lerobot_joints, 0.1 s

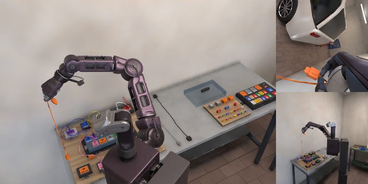R joints 134 31 -102 86 134 -55 -51, 502 10 559, 50 10 -86, -9 99 7, 0, tips 14 31 91, 16 44 91, 6 37 53, -8 36 47, -18 35 43. Torso joints 770. Base. Camera -374 384 1311, 51 -56 -65, -77 -64 -6
{"j1.pos": 134.4, "j2.pos": 30.6, "j3.pos": -102.2, "j4.pos": 85.6, "j5.pos": 134.5, "j6.pos": -55.0, "j7.pos": -50.7, "grip.pos": 0, "thumb_x.pos": 13.8, "thumb_y.pos": 30.6, "thumb_z.pos": 90.7, "index_x.pos": 15.9, "index_y.pos": 43.5, "index_z.pos": 91.4, "middle_x.pos": 5.7, "middle_y.pos": 37.3, "middle_z.pos": 52.9, "ring_x.pos": -8.3, "ring_y.pos": 36.0, "ring_z.pos": 47.0, "little_x.pos": -18.2, "little_y.pos": 35.0, "little_z.pos": 42.5, "t1.pos": 769.6, "forward.pos": 0.0, "left.pos": 0.0, "turn_left.pos": 0.0}

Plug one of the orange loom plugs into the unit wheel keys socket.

{"j1.pos": 133.2, "j2.pos": 28.5, "j3.pos": -103.1, "j4.pos": 77.4, "j5.pos": 133.7, "j6.pos": -57.3, "j7.pos": -52.0, "grip.pos": 0, "thumb_x.pos": 15.8, "thumb_y.pos": 43.1, "thumb_z.pos": 83.7, "index_x.pos": 18.3, "index_y.pos": 33.2, "index_z.pos": 84.8, "middle_x.pos": 5.7, "middle_y.pos": 36.9, "middle_z.pos": 53.6, "ring_x.pos": -8.5, "ring_y.pos": 36.0, "ring_z.pos": 46.6, "little_x.pos": -17.8, "little_y.pos": 34.6, "little_z.pos": 42.8, "t1.pos": 770.0, "forward.pos": 0.0, "left.pos": 0.0, "turn_left.pos": 0.0}
